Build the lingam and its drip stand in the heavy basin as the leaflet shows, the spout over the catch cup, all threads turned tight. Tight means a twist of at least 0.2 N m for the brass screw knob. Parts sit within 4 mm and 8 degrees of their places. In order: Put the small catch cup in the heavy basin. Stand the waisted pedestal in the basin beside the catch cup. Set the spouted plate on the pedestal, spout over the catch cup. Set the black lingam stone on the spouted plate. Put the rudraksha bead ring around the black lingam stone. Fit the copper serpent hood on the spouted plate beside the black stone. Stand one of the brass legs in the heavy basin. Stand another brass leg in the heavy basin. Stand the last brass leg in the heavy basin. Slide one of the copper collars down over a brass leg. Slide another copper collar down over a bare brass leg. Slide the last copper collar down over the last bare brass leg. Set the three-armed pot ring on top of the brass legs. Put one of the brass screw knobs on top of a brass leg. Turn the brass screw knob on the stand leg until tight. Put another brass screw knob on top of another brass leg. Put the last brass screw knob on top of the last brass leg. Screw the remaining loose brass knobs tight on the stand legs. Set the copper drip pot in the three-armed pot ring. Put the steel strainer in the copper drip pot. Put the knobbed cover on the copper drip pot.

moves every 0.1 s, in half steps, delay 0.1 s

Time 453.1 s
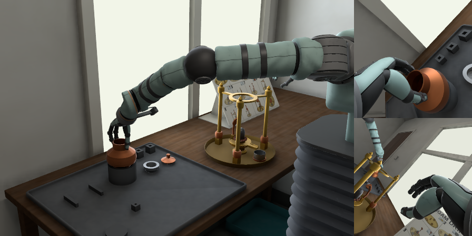C521 R605613651433571480428431493033t513517604i520561605m505562605e716592633 L454639554500600500572500431047t513492605i520432605m505432605e517557495

L503444498
L503450498
L502462499
L502474499
hold
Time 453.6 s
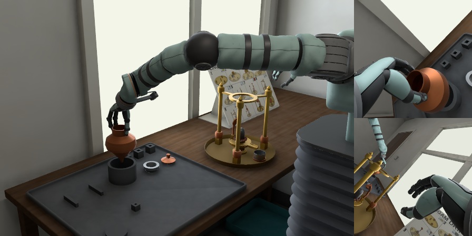C521 R605613651433571480428431493033t513517604i520561605m505562605e716592633 L454626554500600500572500431047t513492605i520433605m505432605e517548492

hold
hold
L503494498
L503492498
L502480499
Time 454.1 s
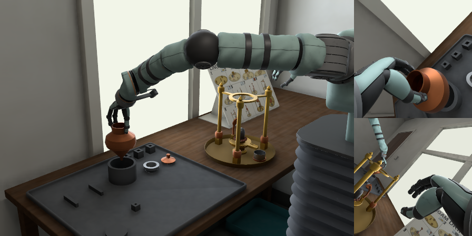C521 R605613651433571480428431493033t513517604i520561605m505562605e716592633 L454625554500600500572500430047t513492605i520433605m505432605e517548491

L503464501
L509444504500502500500
L514426507500506500500
L521412510500508500500e509454487
L529400515500510500500
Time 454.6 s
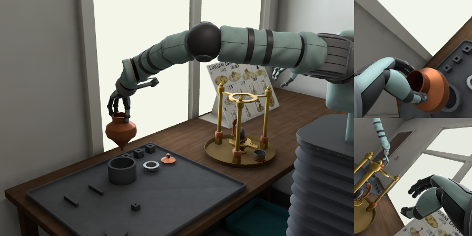C521 R605613651433571480428431493033t513517604i520561605m505562605e716592633 L455614555500600500571500429047t513492605i520433605m505432605e518542489

L533394515499510498500
L533394515499510498500
L532394517500510500500
L533394519502512499500
L542402521499512498500e513464499
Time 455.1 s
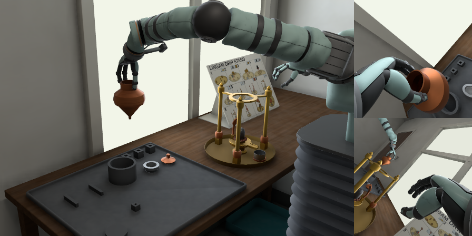C521 R605613651433571480428431493033t513517604i520561605m505562605e716592633 L463587559499600500564500423047t513492604i520433605m505432605e521529484

L555412527499512498500e514462503
L573432536500514500500e513468501
L587454544500514500500e512472504
L593480545500514500500e508478509
L596500546501512497500e506482513
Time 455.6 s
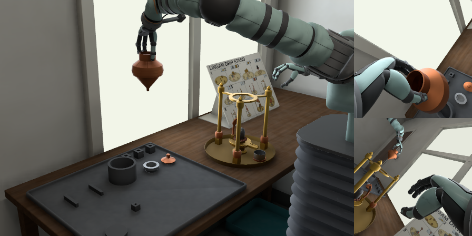C521 R605613651433571480428431493033t513517604i520561605m505562605e716592633 L479567568499600500554500416047t513492604i520433605m505432605e525520483

L597510547501512497500
L596514546500512500500
L595516544500510500500
L596514546501510497500
L597514545501512497500
